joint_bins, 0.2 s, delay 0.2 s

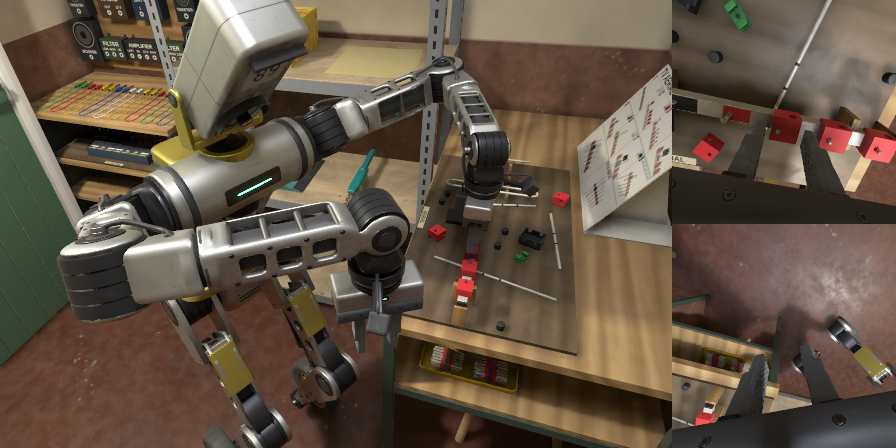R joints 116 19 -102 85 -65 89 96, 455 -50 1011, 0 0 -100, -54 -84 0, 35. L joints 124 70 -121 116 -80 86 69, 379 319 921, 0 0 -100, 45 -89 0, 37. Torso joints 336. Base. Camera 743 -359 1547, -60 52 -61, 68 73 -5

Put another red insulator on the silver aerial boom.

128 128 128 128 128 128 128 80 131 165 131 154 116 143 84 102 128 128 128 128
